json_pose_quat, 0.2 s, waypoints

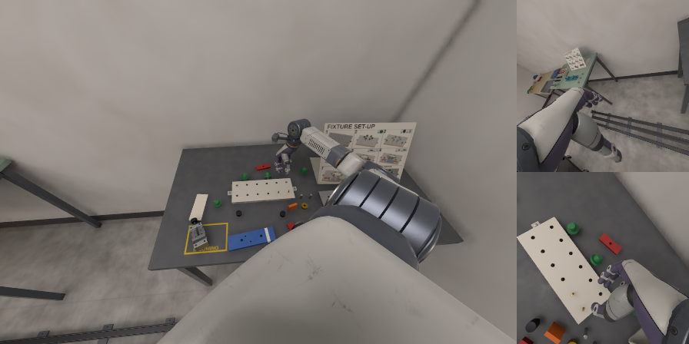R 395 -513 94, -47 36 -81, 81 -20 -55, 39, tips 15 20 124, 23 74 126, 6 74 126, -10 41 66, -21 40 59. L 332 511 484, 0 0 -100, -100 0 0, 96, tips 15 12 123, 21 -106 124, 4 -106 125, -13 -107 122, -28 -104 102. Base. Head -45 50. Camera 104 -55 722, 45 -45 -77, -71 -71 0
{"right": {"position": [0.395, -0.513, 0.094], "rotation": [0.295, -0.770, -0.558, 0.088], "gripper": 0.039, "thumb": [0.015, 0.020, 0.124], "index": [0.023, 0.074, 0.126], "middle": [0.006, 0.074, 0.126], "ring": [-0.010, 0.041, 0.066], "little": [-0.021, 0.040, 0.059]}, "left": {"position": [0.332, 0.511, 0.484], "rotation": [0.000, -0.707, 0.707, 0.001], "gripper": 0.096, "thumb": [0.015, 0.012, 0.123], "index": [0.021, -0.106, 0.124], "middle": [0.004, -0.106, 0.125], "ring": [-0.013, -0.107, 0.122], "little": [-0.028, -0.104, 0.102]}, "base": [0.000, 0.000, 0.000], "head": [-0.784, 0.874]}

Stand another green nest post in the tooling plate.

{"right": {"position": [0.440, -0.510, 0.091], "rotation": [0.326, -0.714, -0.615, 0.077], "ring": [-0.010, 0.041, 0.065], "little": [-0.022, 0.039, 0.059]}, "head": [-0.781, 0.874]}
